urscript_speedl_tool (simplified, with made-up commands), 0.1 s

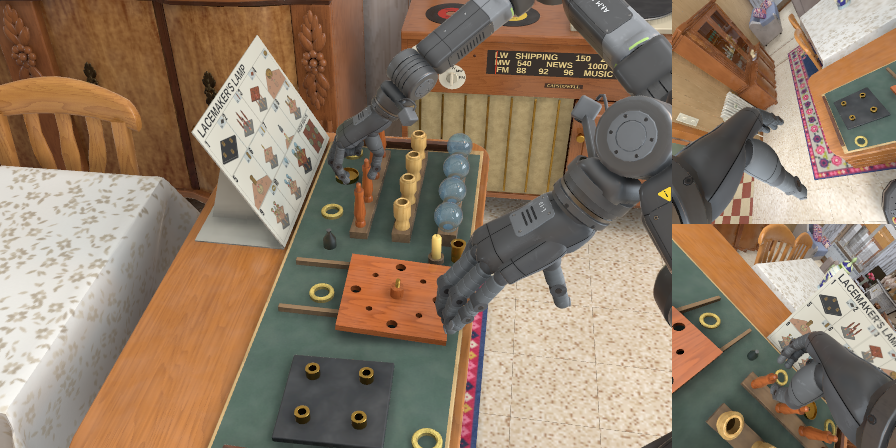R -6 841 1235, 0 100 0, -100 0 -4, 33, tips 15 23 124, 23 71 125, 6 70 125, -10 40 66, -21 39 59. L 140 562 580, 0 100 0, 100 0 4, 96, tips 15 12 123, 21 -106 124, 4 -106 125, -13 -107 122, -28 -104 102. Base. Camera 994, -4 61 79, 100 6 0

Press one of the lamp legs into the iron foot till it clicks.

right: speedl(in_tool([0.006, 0.007, 0.105, 0.00, 0.00, 0.00]), a=5)
right: rq_move(167)
right: set_thumb([0.000, 0.000, 0.000])
right: set_index([0.000, 0.000, 0.000])
right: set_middle([0.000, 0.000, 0.000])
right: set_ring([0.000, 0.000, 0.000])
right: set_little([0.000, 0.000, 0.000])
left: speedl(in_tool([0.000, 0.000, 0.000, 0.00, 0.00, 0.00]), a=5)
left: rq_move(0)
left: set_thumb([0.000, 0.000, 0.000])
left: set_index([0.000, 0.000, 0.000])
left: set_middle([0.000, 0.000, 0.000])
left: set_ring([0.000, 0.000, 0.000])
left: set_little([0.000, 0.000, 0.000])
set_base([0.000, 0.000, 0.00])
